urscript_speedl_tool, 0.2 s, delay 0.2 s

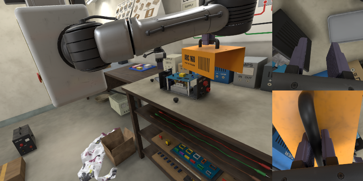R 337 98 736, 0 100 0, -98 0 -18, 15. L 135 254 1025, 0 100 0, 17 0 99, 36. Base. Camera 395, -6 37 93, 99 16 0

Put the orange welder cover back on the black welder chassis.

speedl(in_tool([-0.244, 0.079, 0.009, -0.01, 0.01, -0.76]), a=5) # right
rq_move(255) # right
speedl(in_tool([0.104, 0.173, 0.130, -0.01, -0.01, -0.75]), a=5) # left
rq_move(157) # left
set_base([0.000, 0.000, 0.00])
